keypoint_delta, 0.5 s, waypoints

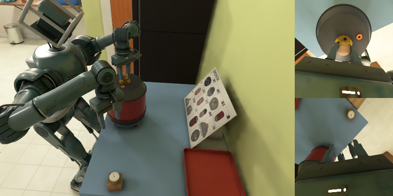R -127 499 485, 0 100 0, -69 0 -72, 58. L -103 497 802, 0 100 0, -71 0 -71, 36. Base. Camera 803, 2 62 78, 100 -2 0

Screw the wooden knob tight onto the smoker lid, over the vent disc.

R500500500 L500506500523499529475499475 B500500500
